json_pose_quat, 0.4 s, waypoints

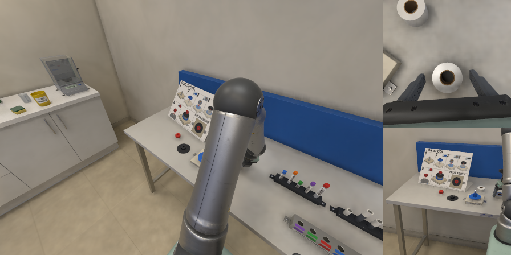R 124 -478 29, 25 -29 -93, -77 -64 0, 87. Base. Camera -11 84 667, 51 -60 -61, -76 -65 0
{"arm": {"position": [0.124, -0.478, 0.029], "rotation": [0.080, 0.889, -0.416, 0.176], "gripper": 0.087}, "base": [0.000, 0.000, 0.000]}

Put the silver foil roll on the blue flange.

{"arm": {"position": [0.124, -0.479, 0.022], "rotation": [0.083, 0.889, -0.416, 0.175]}}
